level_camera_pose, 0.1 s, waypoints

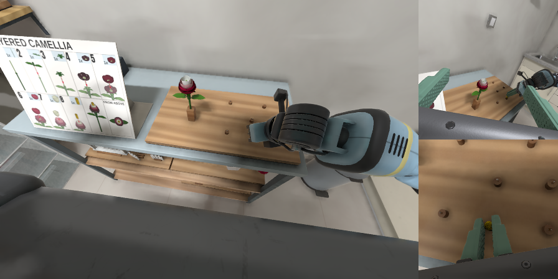R 153 384 273, -11 83 54, 98 0 19, 12. L -331 81 232, 84 7 53, 54 -7 -84, 110. Base. Camera 447, 0 85 53, 100 0 0
R538596318489583554598500519012 L417520308584507553554493416110 B500500500

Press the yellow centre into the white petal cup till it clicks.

R538594318489583554598500520007
